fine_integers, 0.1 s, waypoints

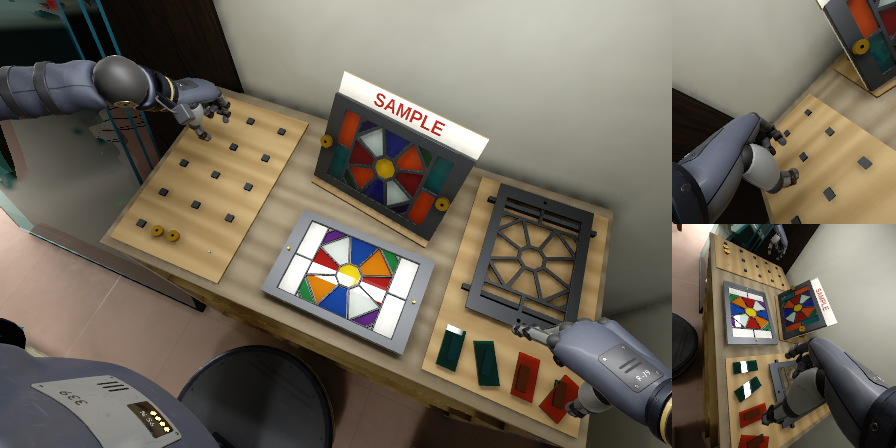R 429 -391 215, 0 0 -100, 51 86 0, 62, tips 15 -6 125, 15 98 126, 6 44 74, -10 40 66, -21 39 60. L 549 304 114, 0 0 -100, -100 3 0, 25, tips 15 -19 124, 15 -75 126, 6 -43 74, -10 -40 66, -21 -39 59. Base. Camera 270 -194 708, 34 25 -91, 54 -84 -3
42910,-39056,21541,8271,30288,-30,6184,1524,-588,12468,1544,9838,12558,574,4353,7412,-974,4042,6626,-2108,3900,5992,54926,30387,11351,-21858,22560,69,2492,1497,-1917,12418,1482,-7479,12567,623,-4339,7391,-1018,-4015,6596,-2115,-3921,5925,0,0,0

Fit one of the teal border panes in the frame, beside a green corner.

43110,-34679,21898,2099,31330,-5,4138,1532,859,12467,1547,8214,12537,573,4352,7402,-978,4056,6618,-2062,3892,6003,54985,30354,11330,-21861,22565,73,2485,1508,-1925,12419,1474,-7479,12567,619,-4352,7416,-1025,-4070,6640,-2141,-4003,5917,0,1,10
